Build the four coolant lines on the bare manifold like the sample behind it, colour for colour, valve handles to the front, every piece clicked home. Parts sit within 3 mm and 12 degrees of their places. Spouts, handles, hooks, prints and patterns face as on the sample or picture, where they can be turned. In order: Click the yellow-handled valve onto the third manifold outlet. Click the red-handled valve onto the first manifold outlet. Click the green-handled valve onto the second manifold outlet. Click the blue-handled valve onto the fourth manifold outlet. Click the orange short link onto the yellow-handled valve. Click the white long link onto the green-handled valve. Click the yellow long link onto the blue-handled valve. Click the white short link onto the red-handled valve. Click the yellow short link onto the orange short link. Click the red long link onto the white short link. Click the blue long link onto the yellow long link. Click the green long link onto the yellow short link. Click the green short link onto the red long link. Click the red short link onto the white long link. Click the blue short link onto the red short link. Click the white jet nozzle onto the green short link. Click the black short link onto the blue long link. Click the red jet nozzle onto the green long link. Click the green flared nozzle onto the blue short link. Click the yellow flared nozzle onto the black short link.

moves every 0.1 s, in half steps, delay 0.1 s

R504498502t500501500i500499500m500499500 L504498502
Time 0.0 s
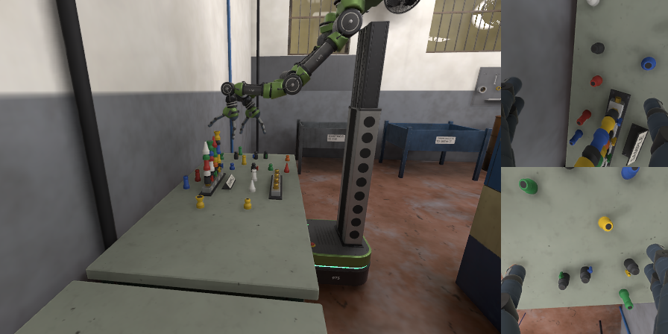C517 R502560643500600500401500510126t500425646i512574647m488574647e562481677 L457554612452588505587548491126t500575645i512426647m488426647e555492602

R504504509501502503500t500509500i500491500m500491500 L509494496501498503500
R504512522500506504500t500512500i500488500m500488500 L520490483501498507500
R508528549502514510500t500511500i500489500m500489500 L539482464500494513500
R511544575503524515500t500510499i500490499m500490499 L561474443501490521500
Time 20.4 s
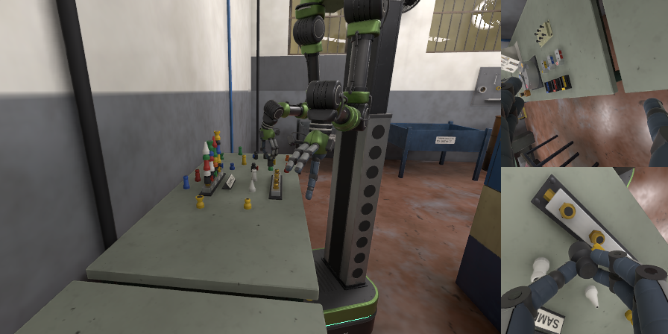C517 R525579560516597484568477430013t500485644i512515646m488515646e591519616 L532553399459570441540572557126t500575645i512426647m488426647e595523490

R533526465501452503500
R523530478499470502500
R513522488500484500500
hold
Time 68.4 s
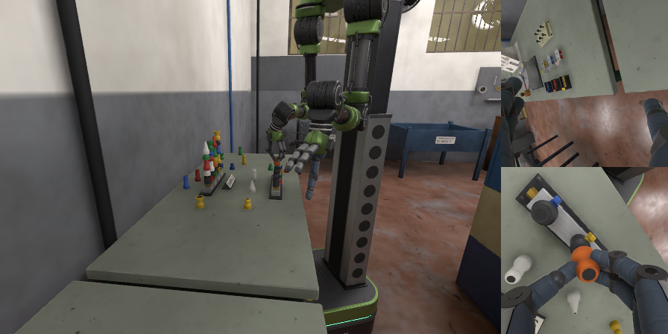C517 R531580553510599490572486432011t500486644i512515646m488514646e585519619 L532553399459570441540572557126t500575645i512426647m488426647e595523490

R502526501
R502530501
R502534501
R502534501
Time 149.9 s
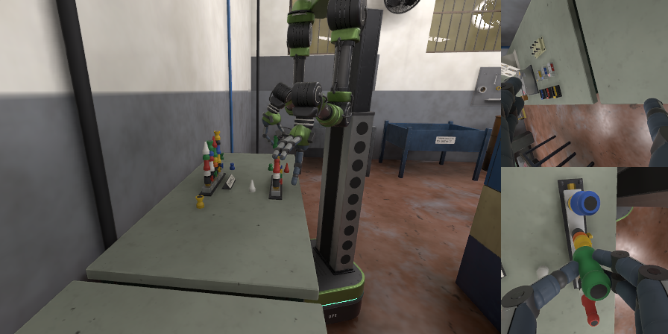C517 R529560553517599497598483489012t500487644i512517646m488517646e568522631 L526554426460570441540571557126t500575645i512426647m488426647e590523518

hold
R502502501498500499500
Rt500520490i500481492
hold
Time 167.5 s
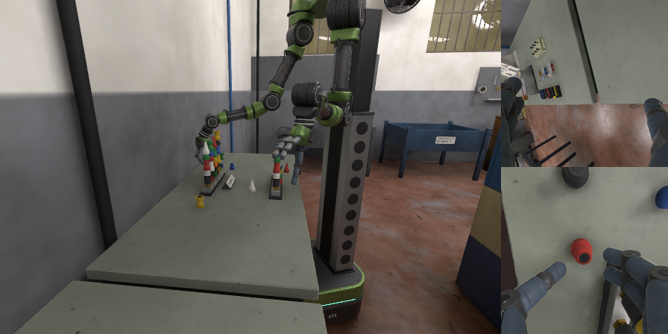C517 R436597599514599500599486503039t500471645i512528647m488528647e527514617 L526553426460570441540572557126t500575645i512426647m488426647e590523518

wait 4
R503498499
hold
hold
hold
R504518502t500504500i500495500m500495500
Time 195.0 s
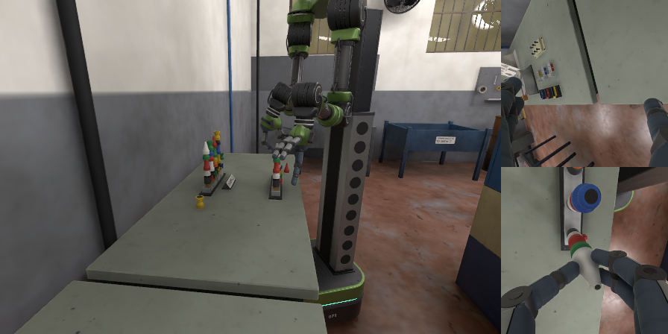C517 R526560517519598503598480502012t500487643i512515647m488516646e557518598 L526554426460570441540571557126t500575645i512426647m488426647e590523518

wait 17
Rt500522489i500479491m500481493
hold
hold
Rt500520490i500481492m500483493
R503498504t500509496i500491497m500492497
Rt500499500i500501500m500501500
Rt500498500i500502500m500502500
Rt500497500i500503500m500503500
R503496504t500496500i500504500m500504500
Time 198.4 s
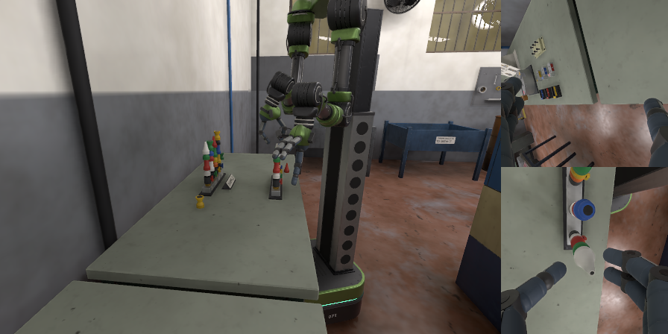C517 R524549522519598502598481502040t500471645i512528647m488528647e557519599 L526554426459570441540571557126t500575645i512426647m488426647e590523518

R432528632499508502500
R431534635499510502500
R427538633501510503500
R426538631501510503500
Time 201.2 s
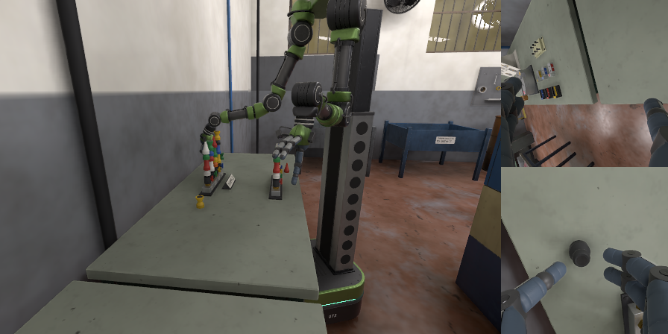C517 R437597624514599497596486478040t500471645i512528647m488528647e530516624 L526553426460570441540572557126t500575645i512426647m488426647e590523518

hold
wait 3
R499520497499502502500t500505500i500495500m500495500
R497540496
R497552496t500505500i500495500m500495500
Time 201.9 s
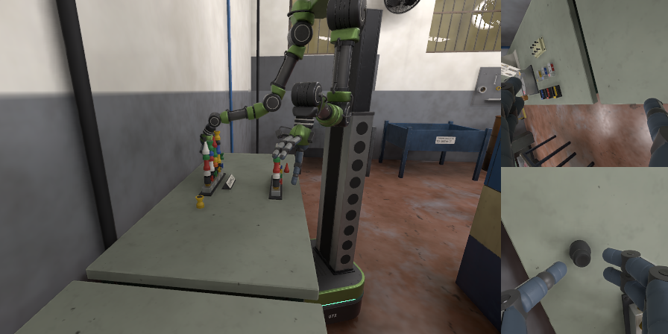C517 R437598624514599497596486477036t500473645i512526647m488526647e530515624 L526553426460570441540572557126t500575645i512426647m488426647e590523518

R498546499t500505500i500495500m500495500
R500532500t500505500i500495500m500495500
Rt500505500i500495500m500495500
Rt500505500i500495500m500495500
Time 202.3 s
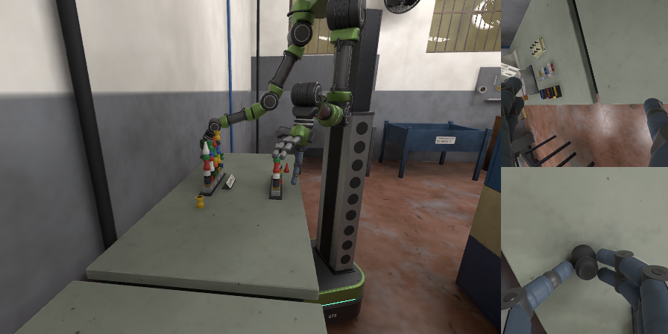C517 R437606624513599497596486477024t500480645i512520647m488520647e526514624 L526553426460570441540571557126t500575645i512426647m488426647e590523518

Rt500505500i500495500m500495500
Rt500505500i500495500m500495500
Rt500499500i500499500m500494500
Rt500504499i500496499m500496499
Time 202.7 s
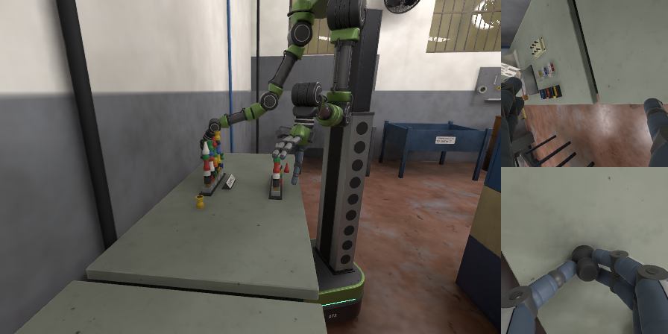C517 R437606624513599497596486477016t500483646i512517647m488516647e526514624 L526553426460570441540572557126t500575645i512426647m488426647e590523518

Rt500514494i500489496m500490496
Rt500523489i500483493m500485493
Rt500518492i500487495m500488495
Ri500486494m500487494
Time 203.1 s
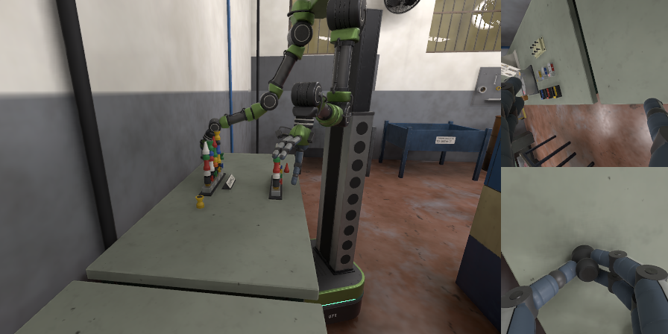C517 R437606624513599497596486477012t500486644i512515647m488514647e526514624 L526553426460570441540572557126t500575645i512426647m488426647e590523518

Rt500517493i500485494
Rm500486494
Rt500518492i500484494
R502490501m500485494
R504474500t500519491i500483493
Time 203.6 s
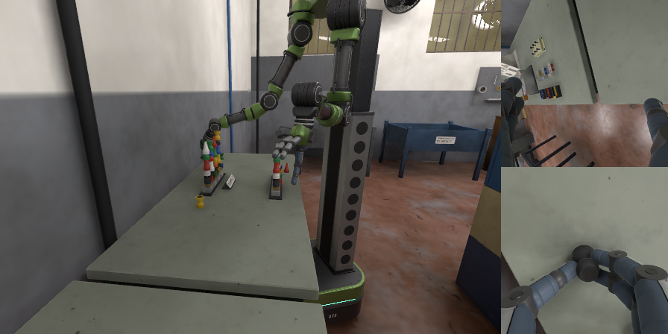C517 R437606624513599497596486477012t500486645i512515647m488514646e526514624 L526553426460570441540572557126t500575645i512426647m488426647e590523518

R517450493m500484493
R537426481t500520491
R563414465498498499500i500482493
R588410451t500522489i500480491m500482492
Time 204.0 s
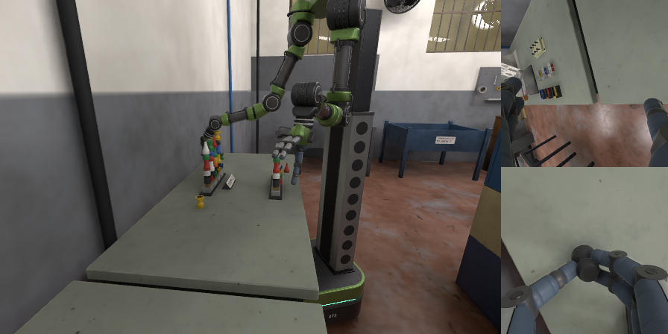C517 R439600623513599497596487477011t500486644i512515647m488514646e531516624 L526553426460570441540572557126t500575645i512426647m488426647e590523518

R609414441498496499500t500523489m500481492
R620418433
R625424431498496499500
R627430428498496499500
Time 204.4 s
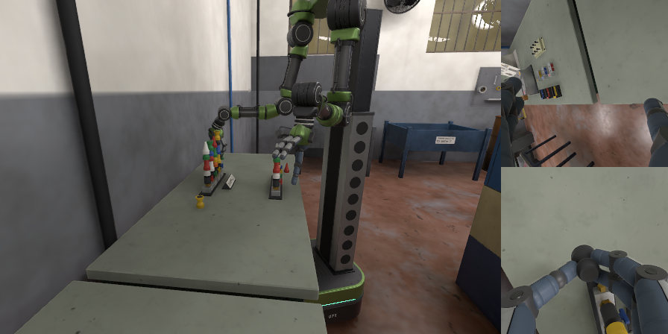C517 R454586614513599496597487478011t500486644i512515647m488514647e550521623 L526553426460570441540572557126t500575645i512426647m488426647e590523518

R629436429498494499500
R630440427
R631442428499494497500
R632444426
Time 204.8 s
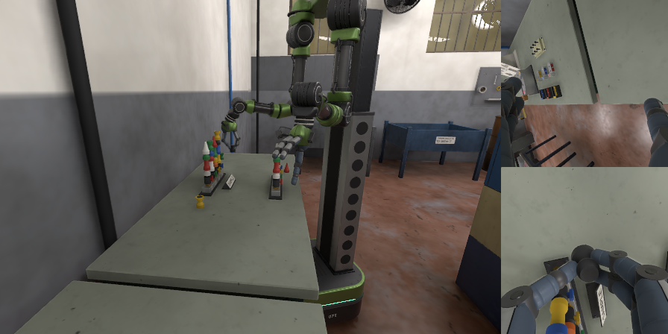C517 R475575602512599496597487481011t500486644i512515647m488514647e568523626 L526553426460570441540572557126t500575645i512426647m488426647e590523518

R632444426498494499500
R632446426498494499500
R631446428498494499500
R631446428498494499500
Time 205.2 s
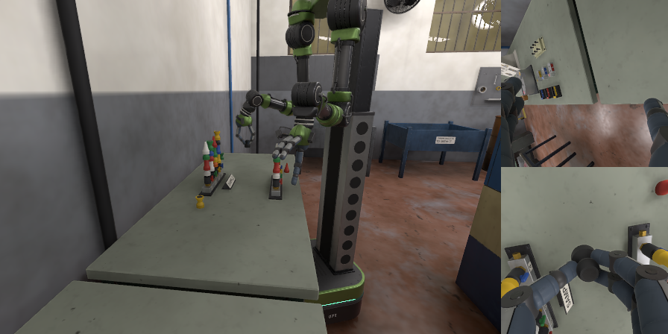C517 R496565590512599497598487484011t500486644i512515647m488514647e579521634 L526554426460570441540572557126t500575645i512426647m488426647e590523518

R631444428499494497500
R630444427497494496500
R621452431497494496500
R607466440
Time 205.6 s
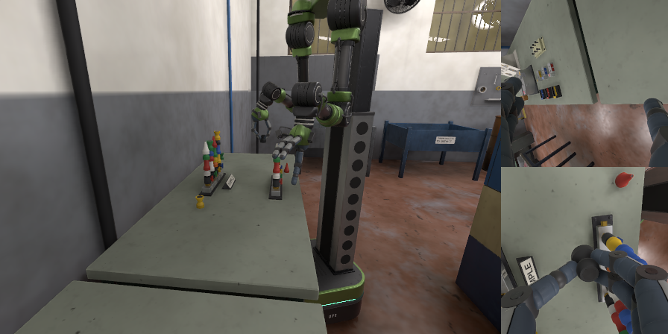C517 R517556578512599497598487487011t500486644i512515647m488514647e580520643 L526553426460570441540572557126t500575645i512426647m488426647e590523518

R584486455498496499500
R556508470
R531518484
hold
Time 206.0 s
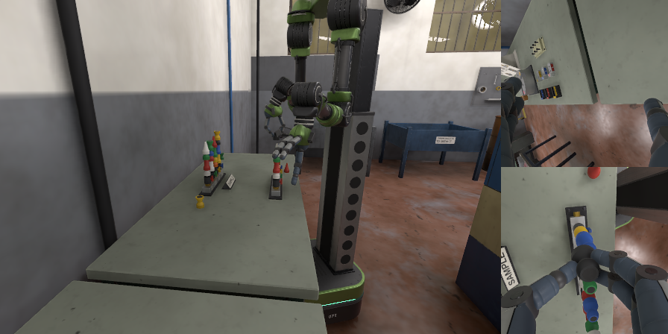C517 R532552570513599496599487490011t500486644i512515647m488514647e574520646 L526554426460570441540572557126t500575645i512426647m488426647e590523518

hold
hold
hold
R502508501499500497500
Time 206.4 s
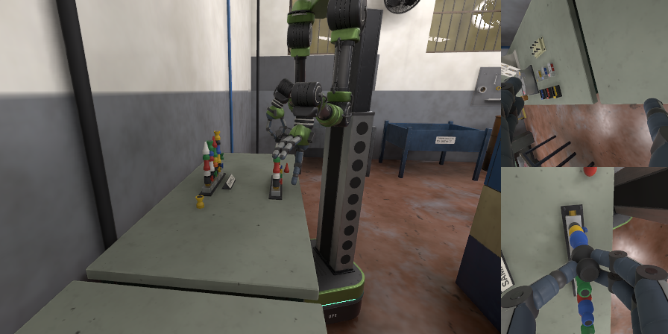C517 R533554569513599496599486490011t500486644i512515647m488514647e574520647 L526553426460570441540572557126t500575645i512426647m488426647e590523518

R502518501
R502528501500500496500
R502532501499500497500t500522490i500479491m500481491
R501534503
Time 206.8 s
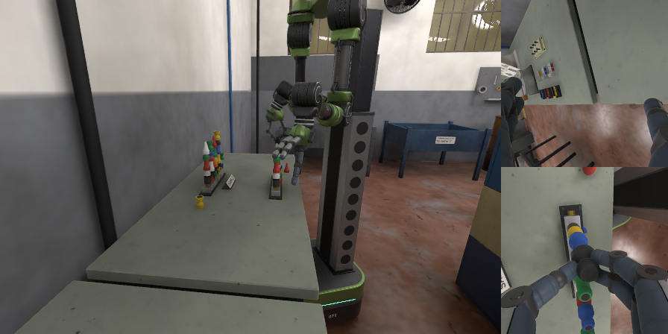C517 R533557569515599496598485490011t500486644i512515647m488514647e574520647 L526553426460570441540572557126t500575645i512426647m488426647e590523518

R501534503
R500532504
R500536504t500523488i500480491
R500536504
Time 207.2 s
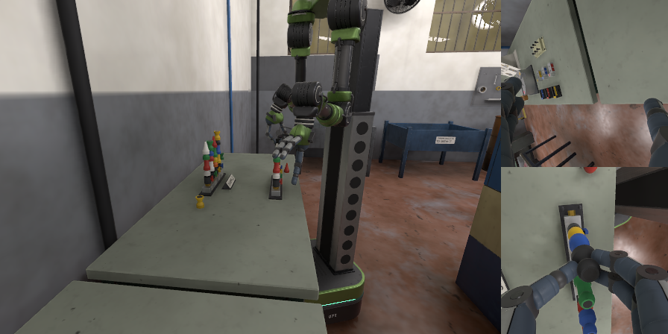C517 R533560569515599495598485490011t500487644i512516646m488514646e575519648 L526553426459570441540572557126t500575645i512426647m488426647e590522518

R500532504
R500522504
R502510505t500519491i500478493m500481493
R502500505t500515493i500481494m500484494
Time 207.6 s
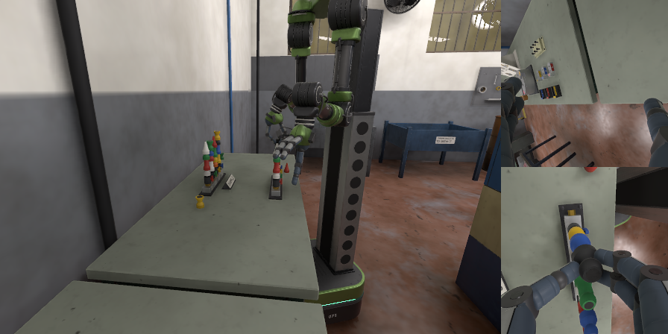C517 R533561569516599495598484490012t500488643i512519646m488516646e575519648 L527554426459570441540572557126t500575645i512426647m488426647e590522518

R502494505t500512496i500484496m500487496
R503494504t500509497i500487496m500489496
hold
Rt500512495i500487495m500489496
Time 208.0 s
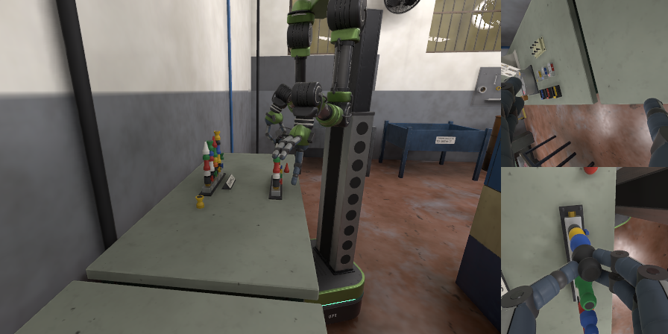C517 R533560569516599495598484490012t500487644i512517647m488515647e575519648 L526554426460570441540572557126t500575645i512426647m488426647e590523518

R502496501t500513495i500486495m500488496
Rt500514494m500488495
Ri500485495m500487495
Rt500507497i500493498m500494498
R500498500t500500499i500501500m500501500
Rt500498500i500502500m500502500
Rt500497500i500503500m500503500
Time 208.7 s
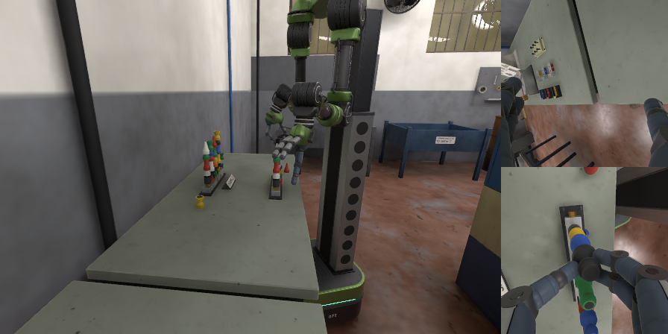C517 R533560569515599495598484490013t500486644i512518648m488516647e575519648 L526553426460570441540572557126t500575645i512426647m488426647e590523518

R501500503t500496500i500503499m500504499
Rt500492500i500507499m500509499
R501492503t500488501i500511499m500513499
R502478501i500507499m500509500
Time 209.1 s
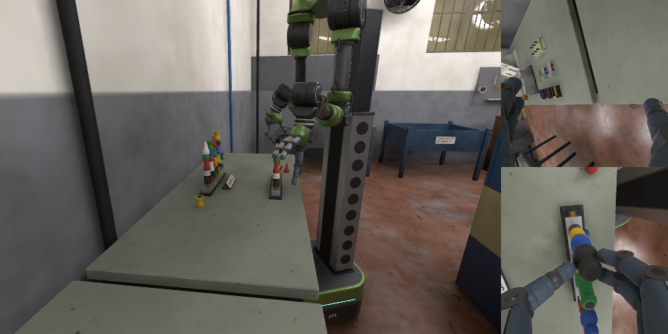C517 R533560569515599495598484490025t500480644i512523647m488522646e575519648 L526553426460570441540572557126t500575645i512426647m488426647e590523518

R503462504t500493501i500503500
R504454509m500501501
R509466518
R515496532
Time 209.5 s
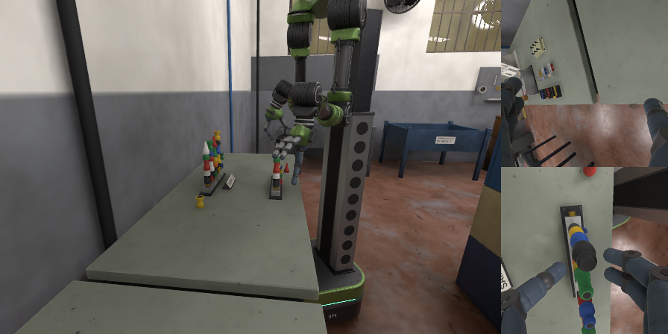C517 R533555570515599495598484490040t500472645i512528647m488529647e575520647 L526554426460570441540571557126t500575645i512426647m488426647e590523518

R524534550502500501500m500499500
R533568567
R542590580503500499500
R549600588503500499500
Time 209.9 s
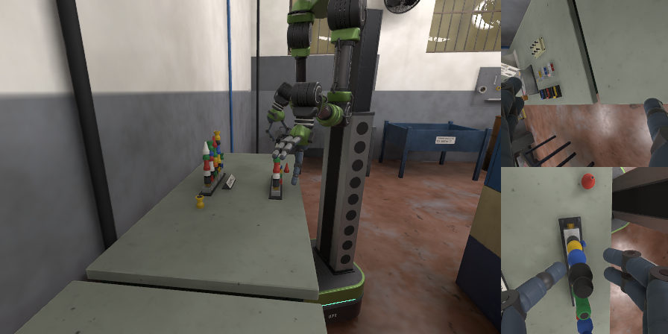C517 R536560578515599496598485490040t500471645i512528647m488528647e578517655 L526554426460570441540571557126t500575645i512426647m488426647e590523518

R554604593
R557604594502498501500
R555600586502498501500
R548596574
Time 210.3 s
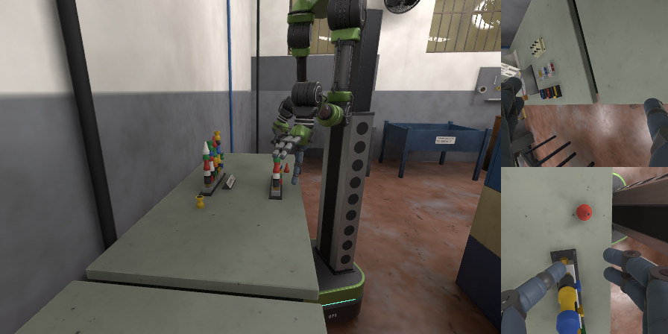C517 R545577593515599498598485490040t500471645i512528647m488528647e582509671 L526553426459570441540572557126t500575645i512426647m488426647e590523518

R535584554
R521566533
R511544517
hold
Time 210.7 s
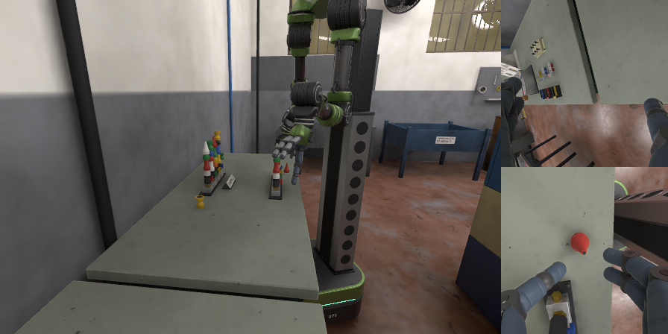C517 R550591602515599498598485491040t500471645i512528647m488528647e579504679 L526553426460570441540572557126t500575645i512426647m488426647e590523518

hold
hold
hold
R501522498t500503501i500496500m500495500
R501544498503502499500t500504501i500495500m500494500
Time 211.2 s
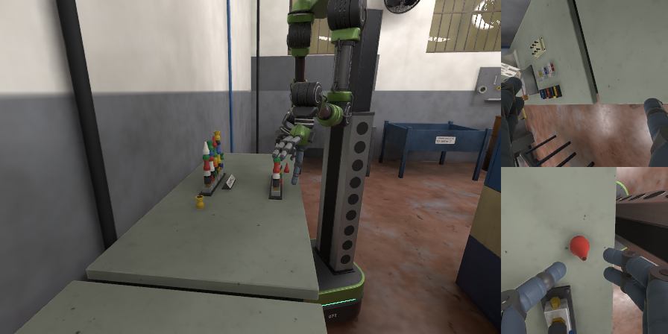C517 R551593602515599498598485491040t500471645i512528647m488528647e579504680 L526553426460570441540572557126t500575645i512426647m488426647e590523518

R501560498t500505500i500495500m500494500
R503562499t500506500i500495500m500494500
R502554501500500500500t500506500i500495500m500494500
R502544501t500505500i500495500m500494500
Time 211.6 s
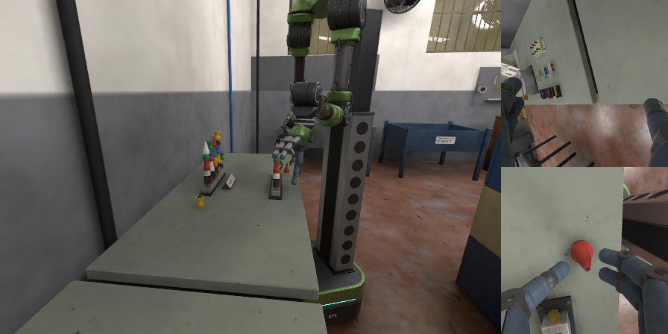C517 R551601602516599499598484490029t500476646i512523647m488522647e578507676 L526553426460570441540572557126t500575645i512426647m488426647e590523518

Rt500506500i500495500m500494500
R500512500t500506500i500495500m500494500
Rt500506500i500495500m500494500
Rt500500499i500495500m500499500
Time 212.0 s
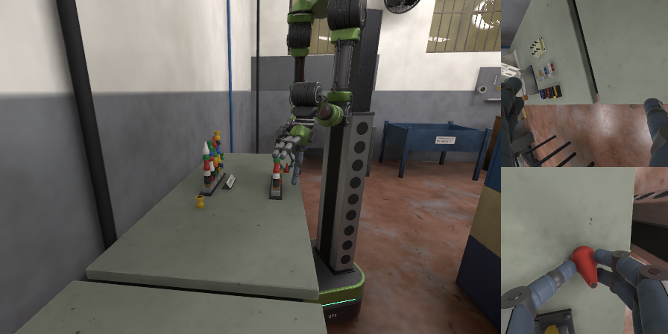C517 R551606602516599499598484490016t500483646i512517647m488516647e577508674 L526553426460570441540572557126t500575645i512426647m488426647e590523518

R502502501t500506497i500496498m500494497
Rt500516493i500489495m500487494
Rt500524488i500483492m500480491
Rt500525488i500482492m500479491
Ri500482492
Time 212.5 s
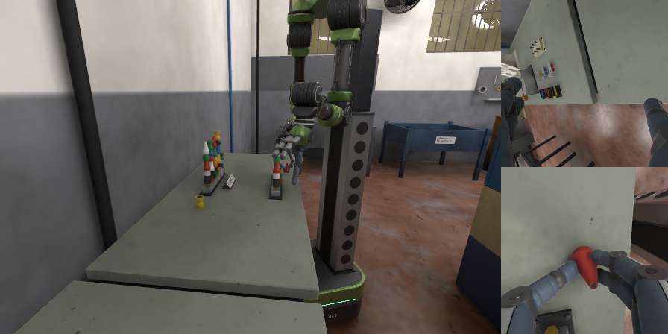C517 R551606602516599499598484490012t500486644i512515646m488515647e577508674 L526553426460570441540572557126t500575645i512426647m488426647e590523518

Rt500523489m500478490
hold
hold
R502486501
R500468500
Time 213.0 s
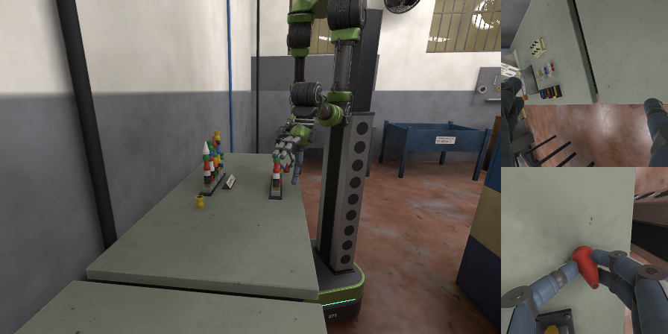C517 R551606601516599499598484490012t500486644i512515646m488515647e578508674 L526553426460570441540572557126t500575645i512426647m488426647e590523518

R499436497
R499410493500498500500
R496384482
R492370471500496500500
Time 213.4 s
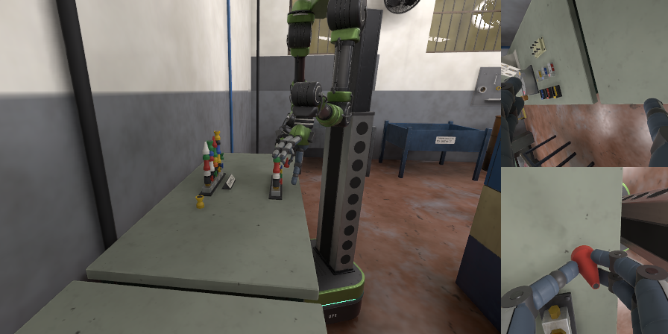C517 R550596601516599499598484490011t500486644i512515646m488514647e578506677 L526553426460570441540572557126t500575645i512426647m488426647e590523518

R487364455500494500500
R484366444500492500500
R478368433499492497500
R475372426499492497500
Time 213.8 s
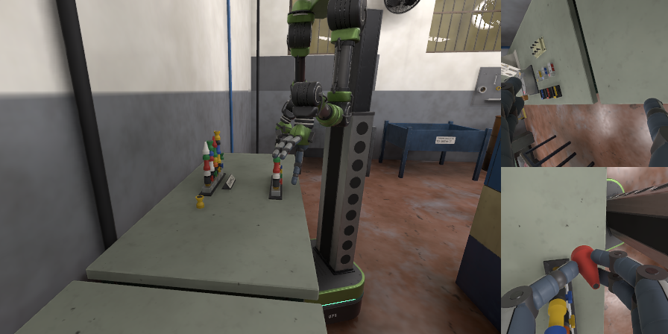C517 R548574594515599499599485493011t500486644i512515646m488514647e579506677 L526553426459570441540572557126t500575645i512426647m488426647e590523518

R471374425499490497500
R467378425500490500500
R461396419500490500500
R456418410500492500500
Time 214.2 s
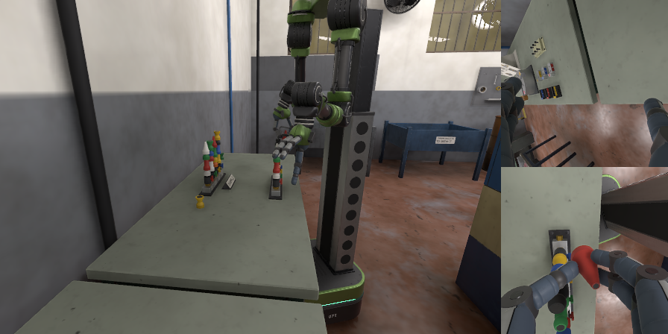C517 R542551579516599500599484499011t500486644i512515646m488514647e576516659 L526553426460570441540572557126t500575645i512426647m488426647e590523518

R451454394499494497500
R450486382499494497500
R453518386
R460538403
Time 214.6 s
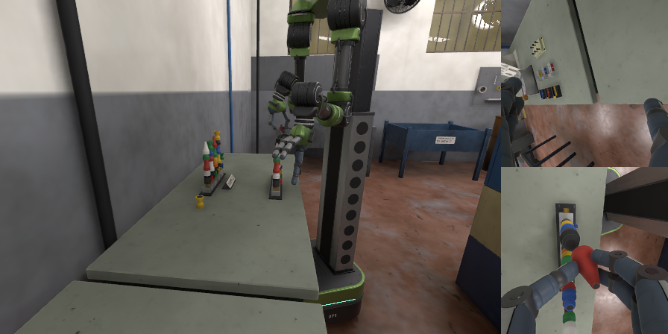C517 R535546564518598500598482502011t500486644i512515646m488514647e571521641 L526553426460570441540572557126t500575645i512426647m488426647e590523518

R473546434
R486542466t500522490i500481492
R497528487
R501514498
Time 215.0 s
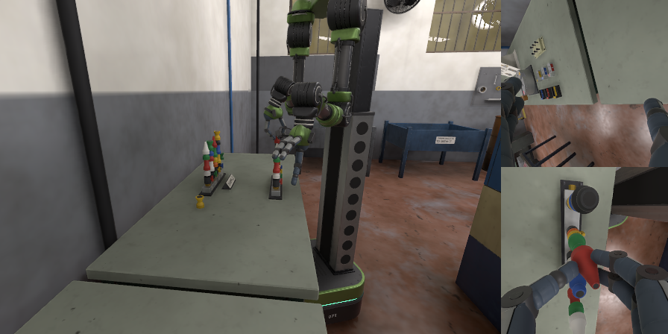C517 R531553552518598500598482503011t500486644i512515646m488514647e567522630 L526554426460570441540571557126t500575645i512426647m488426647e590523518

hold
hold
hold
R501506503498500499500
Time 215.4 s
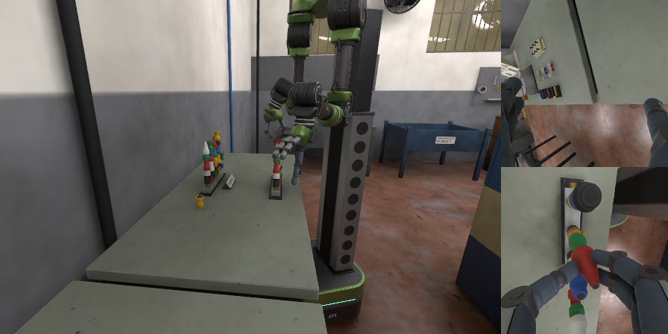C517 R531554552518598500598482503011t500486644i512515646m488514647e567522630 L526554426460570441540571557126t500575645i512426647m488426647e590523518

R503514504496500498500
R503524504
R503530504496500498500
R503534504
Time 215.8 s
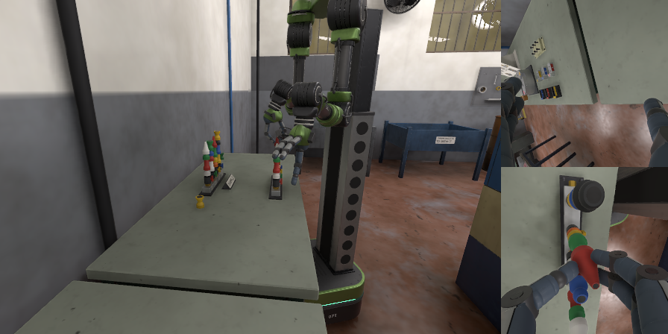C517 R531557552519598499598481503011t500486644i512515646m488514647e568522631 L526554426460570441540571557126t500575645i512426647m488426647e590523518

R501534503
R501534503
R499534502
R501534503t500523488i500481492m500479491
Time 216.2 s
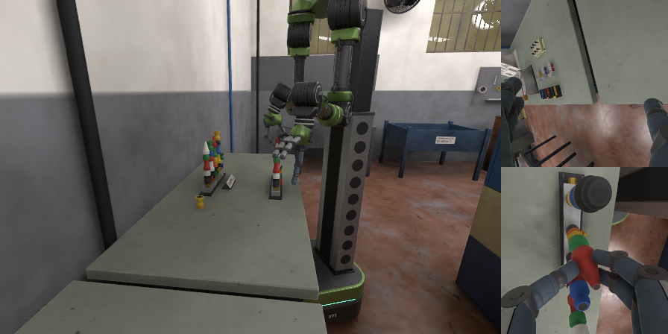C517 R531560552519598497598481504012t500486644i512516646m488515647e568522632 L526553426459570441540572557126t500575645i512426647m488426647e590522518

R501532503
R500520504
R500508504
R502500505
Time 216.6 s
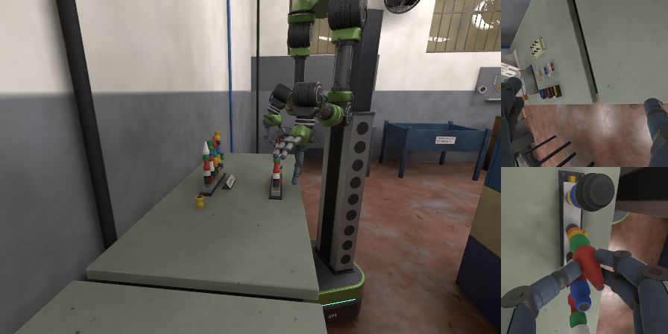C517 R530561552520598497598480504012t500488643i512519646m488517647e568522632 L527554426459570441540572557126t500575645i512426647m488426647e590522518

R503496504
hold
R504496502
hold
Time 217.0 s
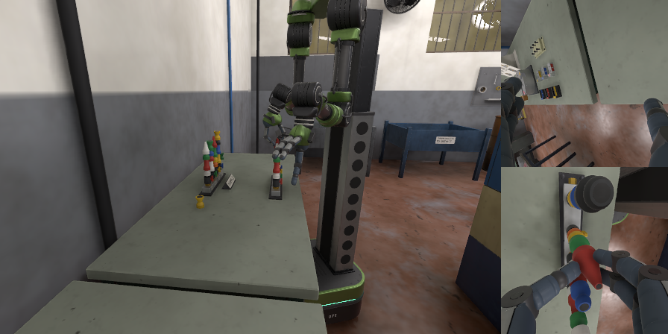C517 R530560552520598498598480503012t500488643i512518646m488516647e568522632 L526554426460570441540571557126t500575645i512426647m488426647e590523518

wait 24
Ri500481492m500479491
hold
hold
hold
hold
hold
hold
hold
hold
hold
hold
hold
hold
hold
hold
Rt500523488
hold
hold
hold
hold
